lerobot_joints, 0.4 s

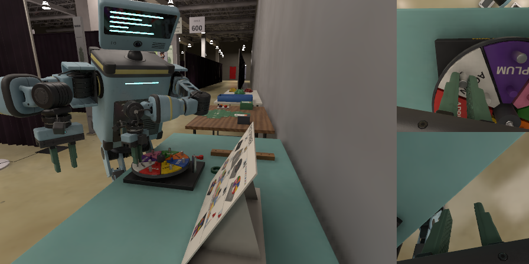R joints 101 75 -79 115 -92 92 32, 419 -393 169, 0 0 -100, 13 -99 0, 32. L joints 97 -8 -92 93 75 -90 125, 330 -133 86, 0 0 -100, -40 92 0, 12. Torso joints 447. Base. Camera 1121 -467 433, -74 62 -27, 64 77 0
{"right_j1.pos": 101.0, "right_j2.pos": 75.2, "right_j3.pos": -78.7, "right_j4.pos": 115.2, "right_j5.pos": -92.3, "right_j6.pos": 91.8, "right_j7.pos": 32.4, "right_grip.pos": 30, "left_j1.pos": 97.0, "left_j2.pos": -8.4, "left_j3.pos": -92.4, "left_j4.pos": 93.2, "left_j5.pos": 75.3, "left_j6.pos": -90.5, "left_j7.pos": 125.4, "left_grip.pos": 11, "t1.pos": 446.8, "forward.pos": 0.0, "left.pos": 0.0, "turn_left.pos": 0.0}

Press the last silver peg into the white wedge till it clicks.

{"right_j1.pos": 101.0, "right_j2.pos": 75.2, "right_j3.pos": -78.6, "right_j4.pos": 115.0, "right_j5.pos": -92.3, "right_j6.pos": 91.8, "right_j7.pos": 32.3, "right_grip.pos": 30, "left_j1.pos": 95.7, "left_j2.pos": -8.5, "left_j3.pos": -93.6, "left_j4.pos": 92.1, "left_j5.pos": 74.1, "left_j6.pos": -89.4, "left_j7.pos": 124.8, "left_grip.pos": 0, "t1.pos": 446.6, "forward.pos": 0.0, "left.pos": -0.2, "turn_left.pos": 0.0}
